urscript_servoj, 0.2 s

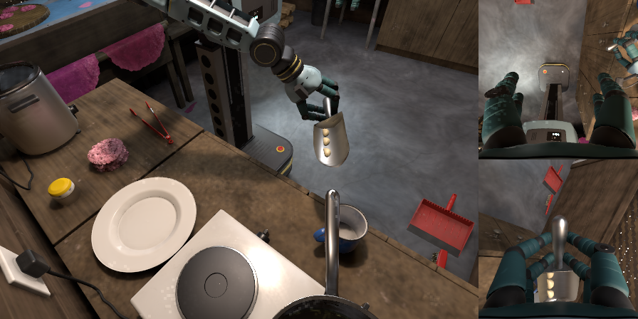R joints -18 127 7 118 -59 21 172, 528 -266 187, 57 34 -75, 61 44 66, 15, tips 19 -14 130, 19 17 131, -19 13 130, -19 -12 130. L joints 138 -13 -121 43 -30 101 -42, 465 -60 377, 0 0 -100, 0 -100 0, 112, tips 19 66 131, 19 -66 131, -19 -66 131, -19 66 131. Torso joints 622. Camera 729 -767 609, -48 45 -75, 75 66 -9
servoj([-0.3055, 2.2197, 0.1141, 2.0615, -1.0381, 0.3692, 3.0042]) # right
rq_move(222) # right
set_thumb([0.019, -0.014, 0.130]) # right
set_index([0.019, 0.017, 0.131]) # right
set_middle([-0.019, 0.013, 0.130]) # right
set_ring([-0.019, -0.012, 0.130]) # right
servoj([2.4052, -0.2243, -2.1138, 0.7472, -0.5243, 1.7707, -0.7296]) # left
rq_move(0) # left
set_thumb([0.019, 0.066, 0.131]) # left
set_index([0.019, -0.066, 0.131]) # left
set_middle([-0.019, -0.066, 0.131]) # left
set_ring([-0.019, 0.066, 0.131]) # left
set_torso([0.622])

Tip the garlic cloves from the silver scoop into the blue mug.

servoj([-0.5180, 2.5174, 0.0779, 1.9982, -0.8428, -0.1097, 3.0500]) # right
rq_move(255) # right
set_thumb([0.019, 0.011, 0.117]) # right
set_index([0.019, -0.021, 0.107]) # right
set_middle([-0.019, -0.023, 0.106]) # right
set_ring([-0.019, 0.023, 0.106]) # right
servoj([2.4036, -0.2262, -2.1138, 0.7441, -0.5240, 1.7713, -0.7297]) # left
